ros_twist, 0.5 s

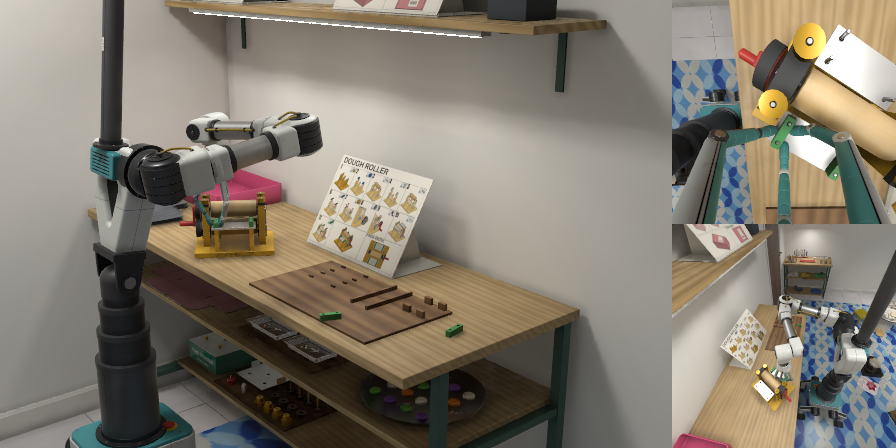R 381 120 908, -1 1 -100, 85 -53 -1, 20, tips 0 -18 199, 13 8 200, -13 8 200. Base. Camera -878 -2045 1663, 59 75 -29, 78 -62 -1

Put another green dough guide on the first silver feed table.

twist: {linear: {x: 0.000, y: 0.000, z: 0.000}, angular: {x: 0.00, y: 0.00, z: 0.00}}
gripper: {position: 0.027}
thumb: {thumb_x: 0.000, thumb_y: -0.016, thumb_z: 0.003}
index: {index_x: 0.002, index_y: -0.004, index_z: -0.002}
middle: {middle_x: -0.006, middle_y: 0.000, middle_z: -0.003}
cmd_vel: {linear: {x: 0.000, y: 0.000}, angular: {z: 0.000}}
